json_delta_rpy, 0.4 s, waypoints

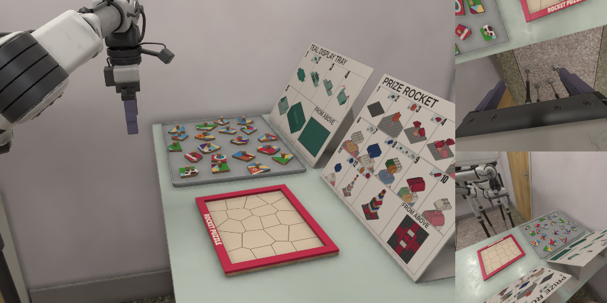R 525 63 221, 0 0 -100, 0 -100 0, 110. Base. Camera 563 -835 526, 17 90 -41, 98 -19 -2

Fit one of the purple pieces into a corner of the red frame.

{"arm": {"position": {"x": 0.1, "y": 0.6, "z": -0.2}, "rotation": {"roll": -0.1, "pitch": 0.0, "yaw": 0.0}}, "base": {"forward": 39.8, "left": 69.2, "turn_left": 0.0}}
